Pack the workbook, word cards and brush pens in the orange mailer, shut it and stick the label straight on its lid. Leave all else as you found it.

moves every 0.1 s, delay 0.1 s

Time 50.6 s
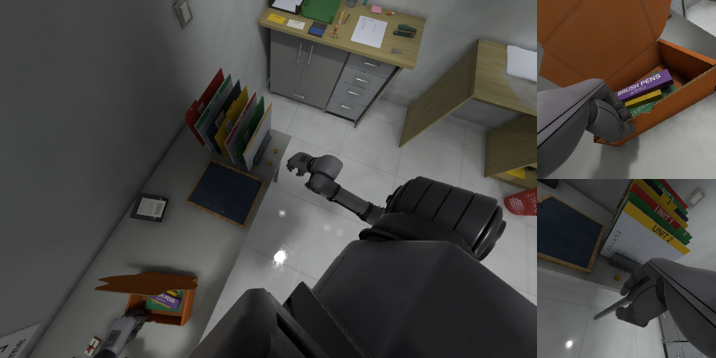C571 R537691325500600500427500569020t515529624i522565625m505564625r488565622l468566610e614638253 L385709177500600500498500400000t514463624i521451625m505449625r489448621l471449610e447623130

L512500494500482500500
L512500495501482500500
L512500496501483500500
L512500497500482500500t505472488i499515494r500504498l500503499
L513500498500482500500
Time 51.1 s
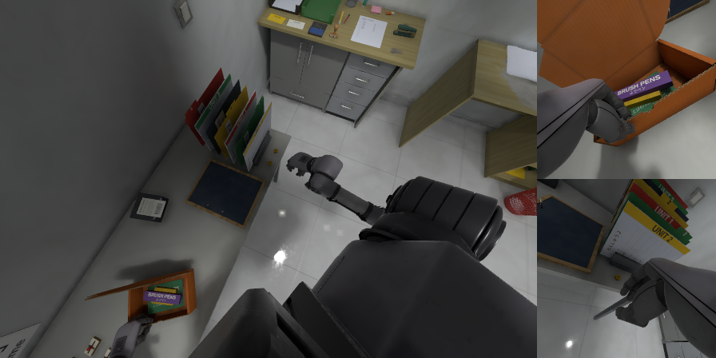C571 R537691325500600500427500569020t515529624i522565625m505564625r488565622l468566610e614638254 L392709174500600499531499405000t514462624i521450625m505449625r489448622l471449610e456616117

L513500498500482500500
L513500499500483500500
L513500500501483500500
L512500501501482501500
L512500501500482501500t505471487i499513495m500506497r500503499l499503499
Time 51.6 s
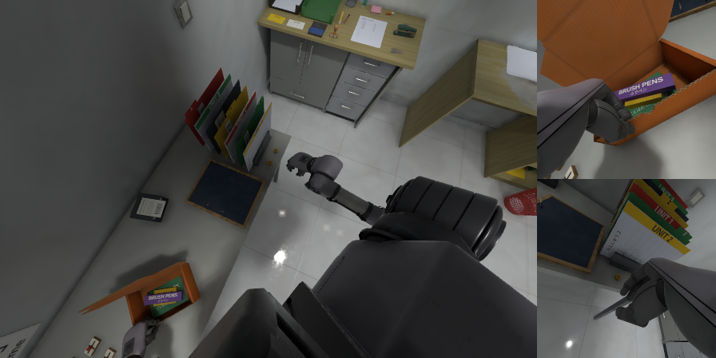C571 R537691325500600500427500569020t515529624i522565625m505564625r488565622l468566610e614638253 L398709174501600500555500416000t514463624i521451625m505450625r489449621l471448610e464616113

L512500502500482500500l499504499
L511500503500483500500l499503499
L512501504500482500500t506471487l499504499
L512501505500482500500r500504498l499504499
L512500505500482500500i499512495l499504499
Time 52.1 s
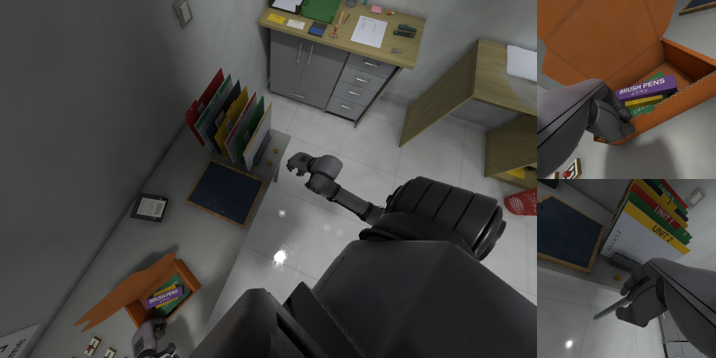C571 R537691325500600500427500569020t515529624i522565625m505564625r488565622l468566610e614638253 L404709175501600500577499437000t514463624i521452625m505449625r489448622l471448610e477622114

L511500506500482501500l499505498
L511500507500482501500l499505498
L508500506500486501500t503485495i500506498m500503499r500502499l500502500
L504500503500492500500t500499500i500499500m500499500r500500501l500500501
Lt500501500r500499500l500499500
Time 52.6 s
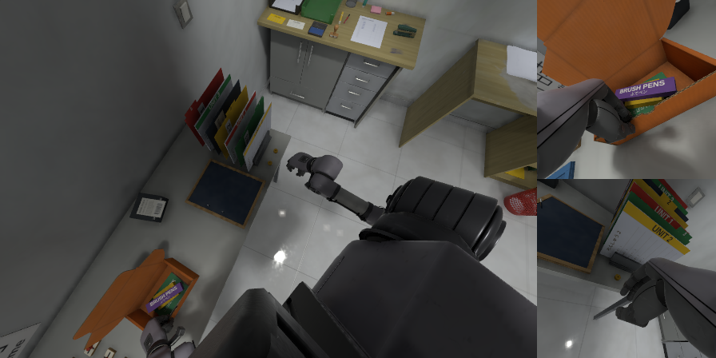C571 R537691325500600500427500569020t515529624i522565625m505564625r488565622l468566610e614638253 L410709178500600500591500460000t515464625i521451625m505449626r489448622l471447610e489629119

Ll500498500
Lt500500499i500498501m500499500r500499499
Lm500498500r500498500
Lt501503499i501493501m500495500r500495500l499496500
Lt501507500i501486500m500491500r499492500l497488500
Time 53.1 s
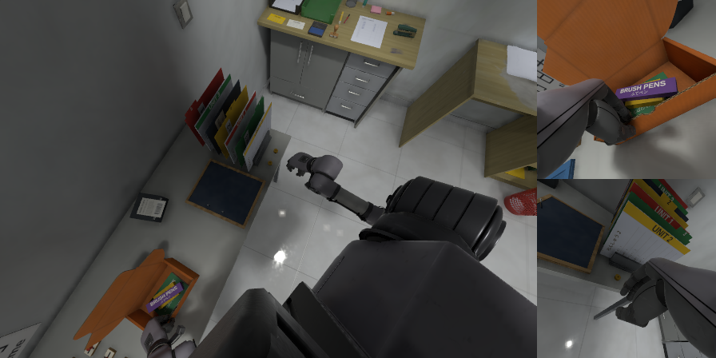C571 R537691325500600500427500569020t515529624i522565625m505564625r488565622l468566610e614638253 L410709178500600500592500461003t514466624i521450626m505447625r489446622l470445610e489629120

Lt501508500i501486499m500489500r499492500l498492499
Lt500504500i501488500r499493500
Lt499500500i500495500l499498499
Lt500498500i500499500m500499500
Lt500498500
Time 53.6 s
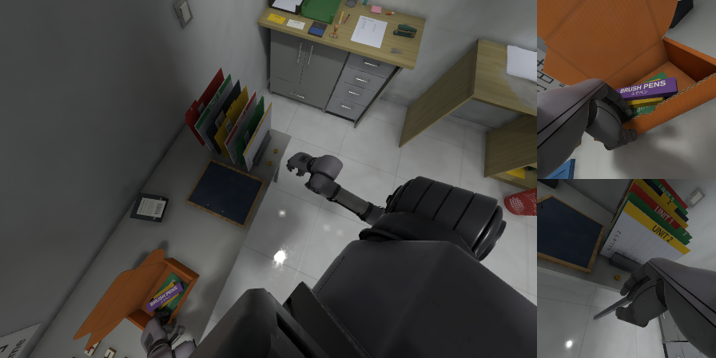C571 R537691325500600500427500569020t515529624i522565625m505564625r488565622l468566610e614638253 L410709178500600500592500461023t515473624i522435626m505435625r488436621l468436609e489629120

hold
hold
L500486500
L501472502
L508464509
L517466518
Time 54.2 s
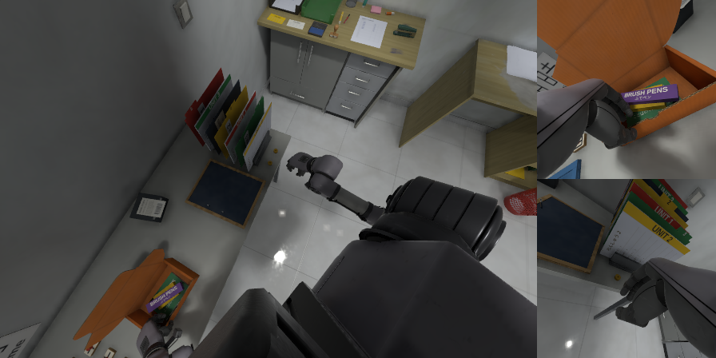C571 R537691325500600500427500569020t515529624i522565625m505564625r488565622l468566610e614638254 L411700179500600500592500461021t515471624i522435626m505435625r488435621l468435609e487624115

L528472529
L531479533
L523488525
L509496510
hold
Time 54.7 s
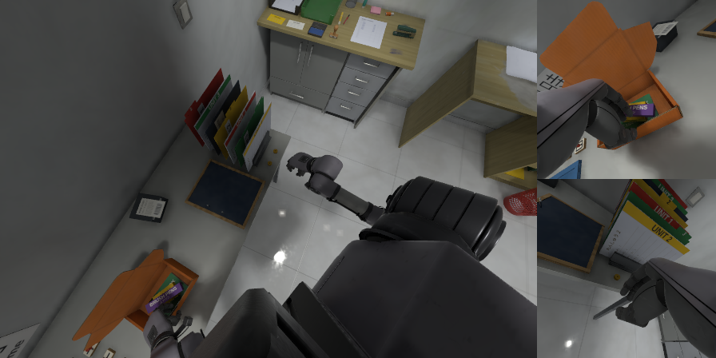C571 R537691325500600500427500569020t515529624i522565625m505564625r488565622l468566610e614638253 L422691191500600500592500461021t515471624i522435626m505435625r488435621l468435609e500631122

hold
hold
B500506503
B502516510
B504528518
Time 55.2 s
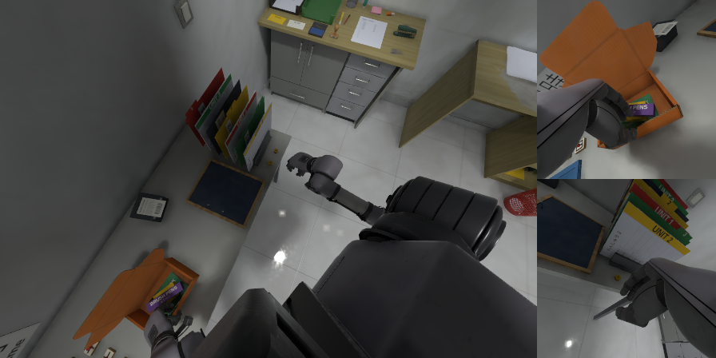C571 R537691325500600500427500569020t515529624i522565625m505564625r488565622l468566610e615638254 L422691191500600500592500461021t515471624i522435626m505435625r488435621l468435609e500631123

B505540526
B506550532
B507558536
B507563539
B507567542
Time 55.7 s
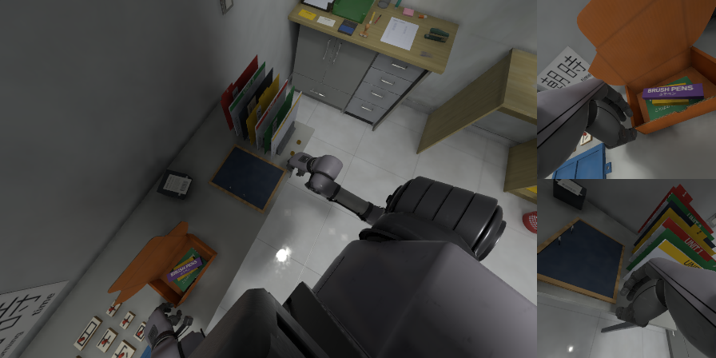C571 R537691325500600500427500569020t515529624i522565625m505564625r488565622l468566610e614638253 L422691191500600500592500461021t515471624i522435626m505435625r488435621l468435609e500631123

B507568544
B508569544
B508565541
B507561539
B506554535
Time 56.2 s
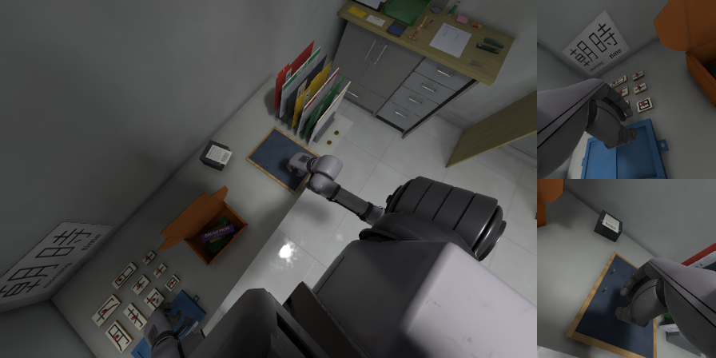C571 R537691325500600500427500569020t515529624i522565625m505564625r488565622l468566610e614638253 L421691191500600500592500461021t515471624i522435626m505435625r488435621l468435609e500631123

B505546530
B504535522
B503525515
B502512508
hold
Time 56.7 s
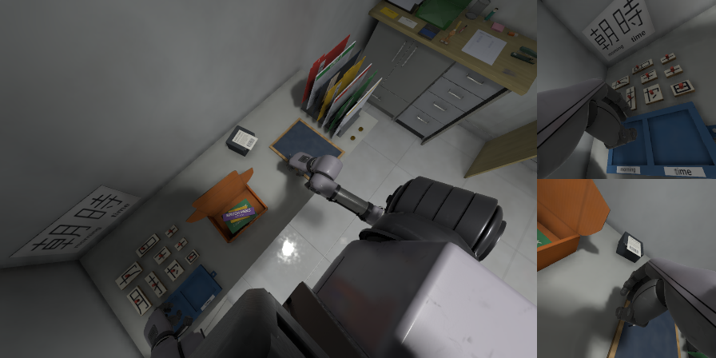C571 R537691325500600500427500569020t515529624i522565625m505564625r488565622l468566610e614638254 L421690190500600500592500461021t515471624i522435626m505435625r488435621l468435609e500631123

hold
hold
hold
hold
hold
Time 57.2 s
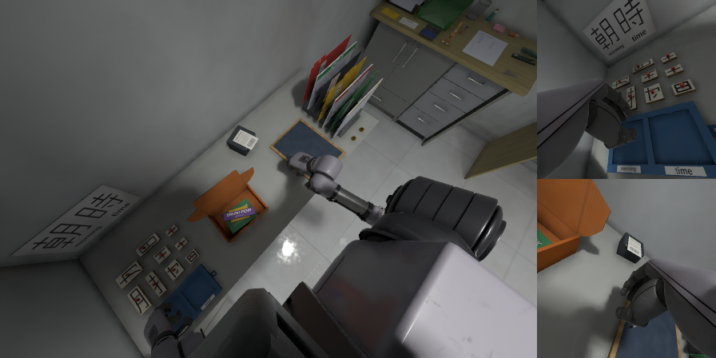C571 R537691325500600500427500569020t515529624i522565625m505564625r488565622l468566610e614638253 L422691191500600500592500461021t515471624i522435626m505435625r488435621l468435609e500631123

R490493500496500506500 L501493517506503497500
R479487500493499512500 L501486534513506494500
R473482502491499515500 L500482545516508493500
R473482501490499515500 L501482545516509493500
R474482501490499514500 L502482543516509492500
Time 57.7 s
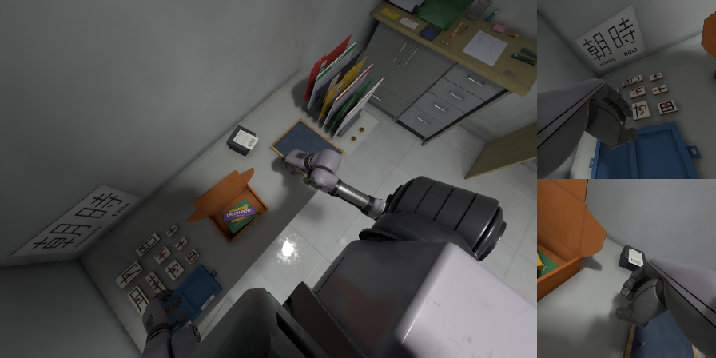C571 R528686325484598490427495568020t515529624i522565625m505564625r488565622l468566610e616637259 L422685205508598516588500453021t515471624i522435626m505435625r488435621l468435609e497634125

R474482501491499515500 L502481543517508492500
R474482500491499515500 L501481543516508492500
R474482500490499515500 L502481543516508492500
R475482502490499515500 L502482542516508492500
R476482501490499515500 L501482541517508493500
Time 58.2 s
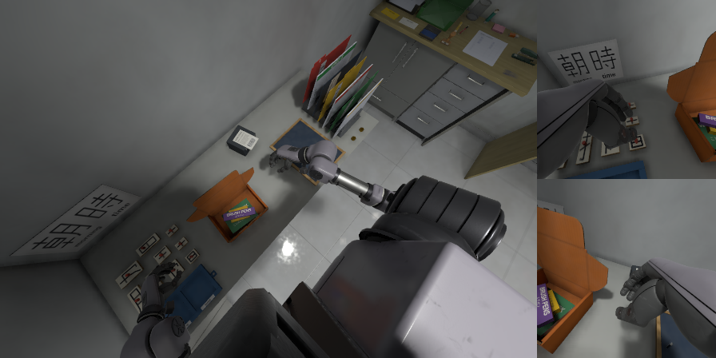C571 R514676324461588474428488568020t515529624i522565625m505564625r488565622l468566610e615636269 L424675228525588540581503441021t515471624i522435626m505435625r488435621l468435609e488639133

R477481501490499514500 L502481541517508493500
R476480501490499514500 L502480541517508492500
R476479501490500515500 L502480541516509492500
R477480500490500515500 L502481540516508492500
R477480500491500515500 L503481541516508492500
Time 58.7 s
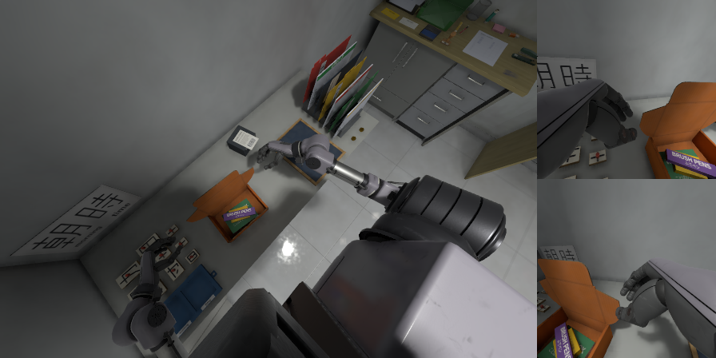C571 R499664324439567458432482571020t515529624i522565625m505564625r488565622l468566610e612637278 L426664251545568559571513431021t515471624i522435626m505435625r488435621l468435609e479646148

R476479500491499514500 L504481542516508492500
R474480496491499513500 L507481541515508493500
R473482493491500512500 L510483541514507493500
R479489491495500508500 L512489531509504496500
R486496490498500503500 L512496518
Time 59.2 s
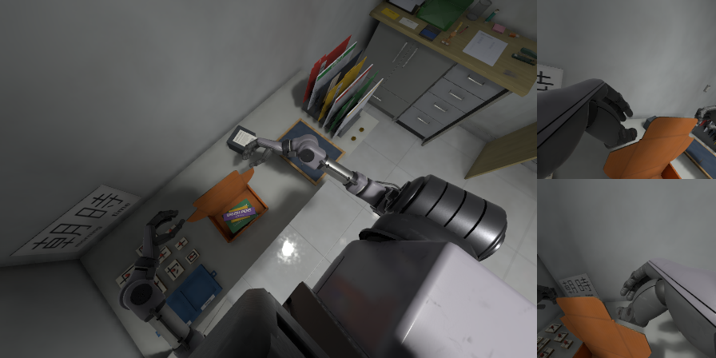C571 R487655322427547450435478573020t515529624i522565625m505564625r488565622l468566610e604642278 L430655271559547566565522427021t515471624i522435626m505435625r488435621l468435609e476650164

R493500493 L508500507
hold
L500500500
hold
hold
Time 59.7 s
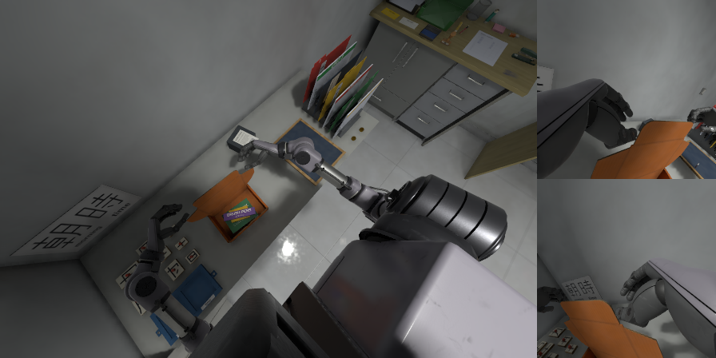C571 R484654320427546450436477573020t515529624i522565625m505564625r488565622l468566610e598645274 L433654274559546566565523427021t515471624i522435626m505435625r488435621l468435609e480651170

L500500500
hold
R501501500 L501500501
hold
hold
hold
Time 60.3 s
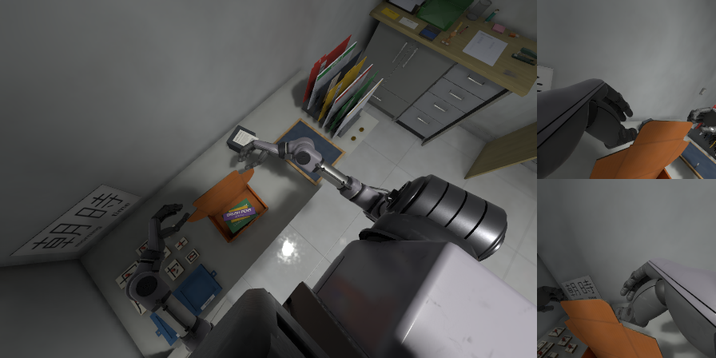C571 R485654320427546450436478573020t515529624i522565625m505564625r488565622l468566610e599645274 L433654274559546566565522427021t515471624i522435626m505435625r488435621l468435609e480651170

R492501492501500501500 L508501507501500500500
R484503484 L518503514502500501500
R479504480502500502500 L523504518502500501500
R481504481 L521504517502500502500
R488502488 L513503511
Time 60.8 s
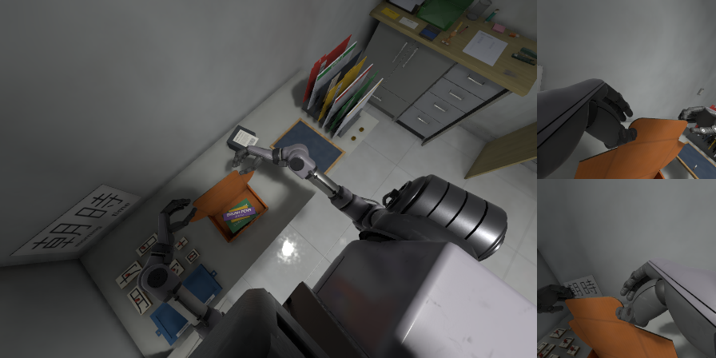C571 R478656313426545451436475573020t515529624i522565625m505564625r488565622l468566610e588650263 L441656280558545568564526428021t515471624i522435626m505435625r488435621l468435609e490652179

L506501505
R499500500
Rt500502500m500498500r500498500l501497500 Lt500499500i500502500m500502500r500501500l500501500
Rt500505500i500497501m500495500r500494500l501494500 Lt500495500i499506500m500505500r500505500l501504500
Rt500505500m500495500l501494500
